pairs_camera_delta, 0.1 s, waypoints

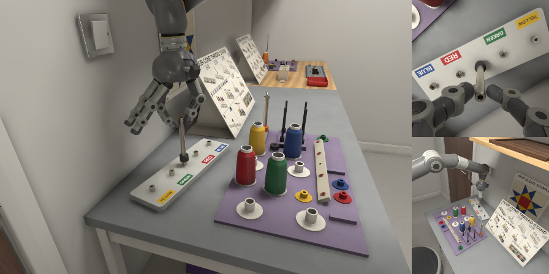R -66 -48 658, 4 90 44, -87 25 -43, 15, tips 0 -20 176, 30 124 157, 0 18 178, -30 124 157. Base. Camera 404, -4 -90 -44

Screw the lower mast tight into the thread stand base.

position x=+1 y=+0 z=+1 rotation rx=-1.6 ry=-32.7 rz=-16.0 grip=-1 thumb thumb_x=+0 thumb_y=+0 thumb_z=+0 index index_x=+0 index_y=+0 index_z=+0 middle middle_x=+0 middle_y=-1 middle_z=+0 ring ring_x=+0 ring_y=+0 ring_z=+0
